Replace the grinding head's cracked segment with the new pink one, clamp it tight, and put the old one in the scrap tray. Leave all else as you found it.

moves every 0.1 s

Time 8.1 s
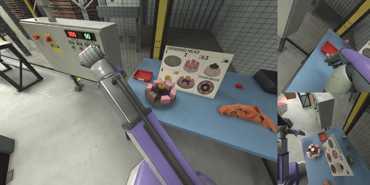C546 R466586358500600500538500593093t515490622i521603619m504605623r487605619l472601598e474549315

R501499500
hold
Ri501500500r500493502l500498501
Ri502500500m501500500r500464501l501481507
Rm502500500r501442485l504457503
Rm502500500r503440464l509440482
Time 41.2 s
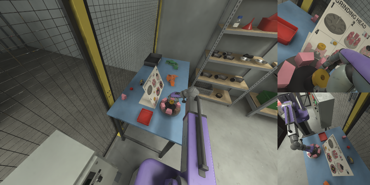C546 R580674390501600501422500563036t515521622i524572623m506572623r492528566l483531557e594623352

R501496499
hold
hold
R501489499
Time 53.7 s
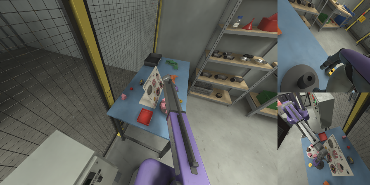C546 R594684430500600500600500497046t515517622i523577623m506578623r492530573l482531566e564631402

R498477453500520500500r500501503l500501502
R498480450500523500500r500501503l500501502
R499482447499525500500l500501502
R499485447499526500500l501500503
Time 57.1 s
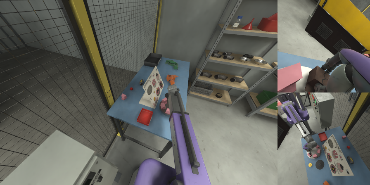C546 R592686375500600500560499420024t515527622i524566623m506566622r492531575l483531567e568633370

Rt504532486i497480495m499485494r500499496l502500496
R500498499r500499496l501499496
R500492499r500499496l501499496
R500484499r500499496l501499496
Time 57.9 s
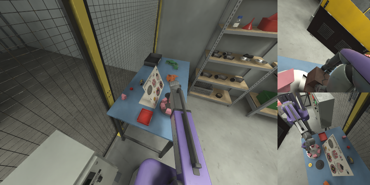C546 R590672374497600504563505422024t514526622i524564623m507565622r493528567l483530559e568622368

R482460489506494505500
R472465484507493506500t505531487r499500497l500501499
R463478480507492506500i496484496m498487495
R458490479505492505500t506530488
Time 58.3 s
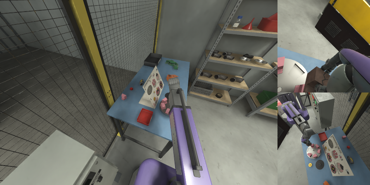C546 R577659368488598513570517431024t514526622i524564623m506565622r492528565l483531557e560608355

R456503479503492504500r500501498l501500500
R457513480501491502500
R460522481499491499500
R463528483497491497500
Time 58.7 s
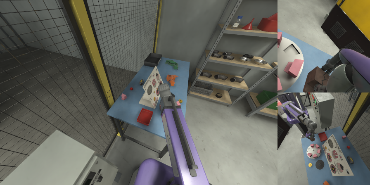C546 R559667360487598512578518440024t515525622i523564623m506565622r492529564l483531557e545612343

R468535486495492495500
R473538489494492494500
R480541492495493493500
R487540494496494494500
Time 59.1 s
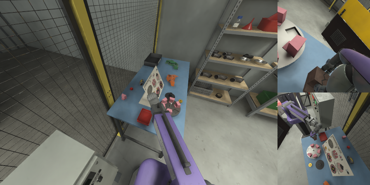C546 R548684356496600503586505449024t515525622i523564623m506565622r492529564l483531557e530628340

R493534496497496495500t504531487m500489495
R498525498498498497500
R499517499499499499500
R500510499
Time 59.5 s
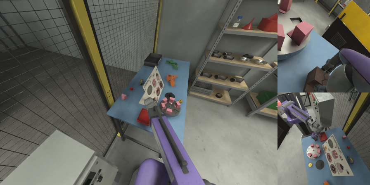C546 R547695355500600500588500452024t515526622i523564623m506565622r492529564l483531557e526639341

R501504499
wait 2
Rt502517495i499491498m500494498
Rt501500500i500501500m500500501r500500499l500500499
Rt500499500m500501500r500500499l500500499
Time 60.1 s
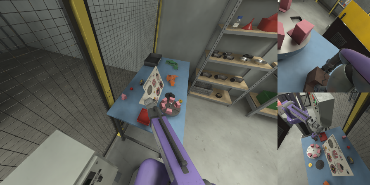C546 R547696355500600500587500452026t514524622i523565623m506566623r492529564l483531556e526640341

Ri500501500r499500500l500500501
Rt500500499m500501499r500500501l500500501
R501497499i500501500m500501500
R501489499t500496500i500506500m500505500l501500501
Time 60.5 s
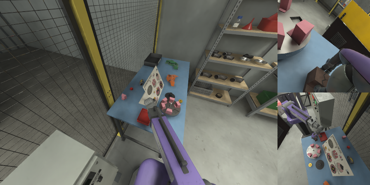C546 R547695355500600500587500452030t514523622i523567623m506567622r492529565l482531557e526640341

R500481500t501494500i500512499m500509500r500500503l501500505
R494481502500498500500t501492500i500511499m500511500r499502509l500499507
R486485507501495500500t501492500i500510499m500512500l499501507
R474491513501491499500t500494500i500507500r499501506l500501505
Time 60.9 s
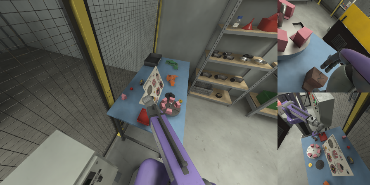C546 R542688357500600501590500456052t515514622i523580623m506581622r492530573l482531564e523634341

R464495519502488499500r500501504
R460497524502485499500t500499500i501502500m500501500r500501504l500501506
R459497527503482500500
R458498528503480500500
